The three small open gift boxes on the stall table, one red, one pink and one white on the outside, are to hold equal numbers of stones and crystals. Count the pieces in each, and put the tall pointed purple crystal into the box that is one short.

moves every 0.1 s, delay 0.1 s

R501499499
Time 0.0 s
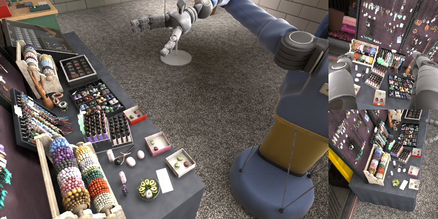C544 R486574423420521443440480577152t500408677i515590678m485590678e594576572

Re499509501
Re495515500
Re491521499
Re491522499
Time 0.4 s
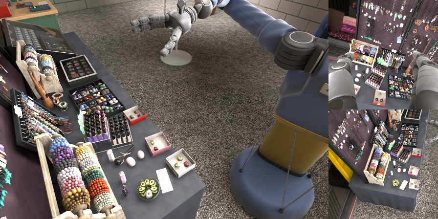C544 R486574423420521443440480577152t500408677i515590678m485590678e593579572

Re490522498
Re491520498
Re492520498
Re490521497
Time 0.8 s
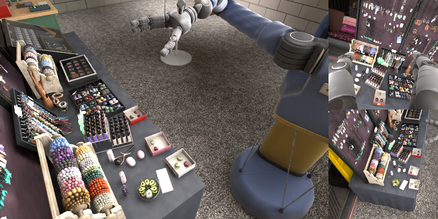C544 R486574423420521443440480577152t500408677i515590678m485590678e588587571

R501498499e489520497
Re491519497
Re492519497
Re492519497
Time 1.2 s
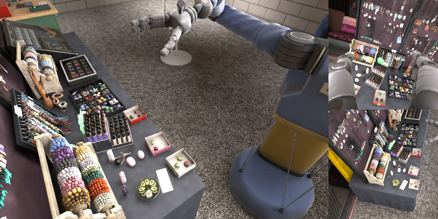C544 R486574423420521443440480577152t500408677i515590678m485590678e583595569

Re492518495
Re492518496
Re493517496
Re494515496
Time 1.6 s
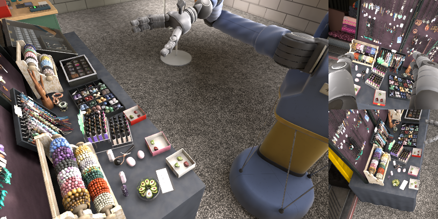C544 R486574423420521443440480577152t500408677i515590678m485590678e578602567

Re493516495
Re493517495
Re493517495
Re494515495
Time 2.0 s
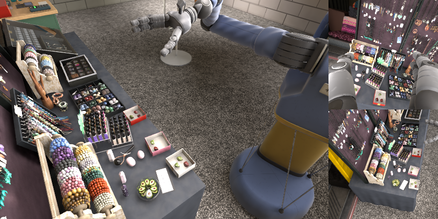C544 R486574423420521443440480577152t500408677i515590678m485590678e574608564

Re494515495
Re494514494
Re494515494
R501498499e495514495
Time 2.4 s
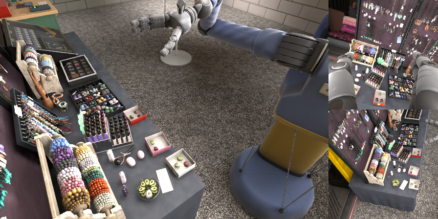C544 R486574423420521443440480577152t500408677i515590678m485590678e570614561

Re495515495
Re495515495
Re495513494
Re495514494
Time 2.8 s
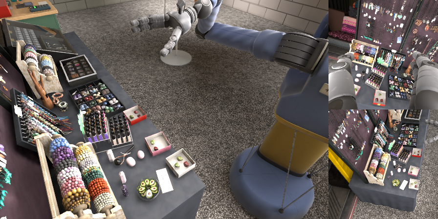C544 R486574423420521443440480577152t500408677i515590678m485590678e566619558

Re495514494
Re495514494
Re495514494
Re495513493
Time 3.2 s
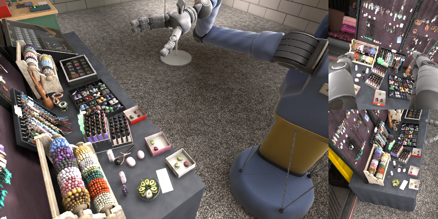C544 R486574423420521443440480577152t500408677i515590678m485590678e562623555

Re495513493
Re496513494
Re496514494
Re496513493
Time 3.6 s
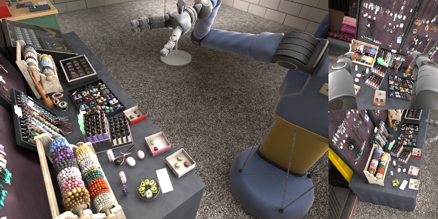C544 R486574423420521443440480577152t500408677i515590678m485590678e559627551

Re496513493
Rt500502500i500498500m500498500e496513493
R499502495t500511500i500489500m500489500e495513492
R496507488t500512500i500488500m500488500e496510494
